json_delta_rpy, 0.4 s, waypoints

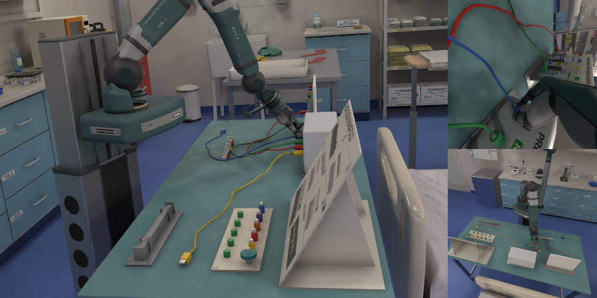R 443 376 67, 69 -10 -72, -15 95 -27, 2, tips 16 35 124, 17 59 125, 7 45 62. Base. Camera 1100 -1208 554, -49 82 -29, 87 49 -8

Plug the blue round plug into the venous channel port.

{"arm": {"position": {"x": 10.5, "y": -0.4, "z": -0.4}, "rotation": {"roll": 0.3, "pitch": -0.4, "yaw": -0.4}, "grip": 0.00, "thumb": {"thumb_x": 5.0, "thumb_y": 37.6, "thumb_z": -19.9}, "index": {"index_x": 6.6, "index_y": -38.3, "index_z": -23.1}, "middle": {"middle_x": 0.0, "middle_y": 0.0, "middle_z": -0.1}}}
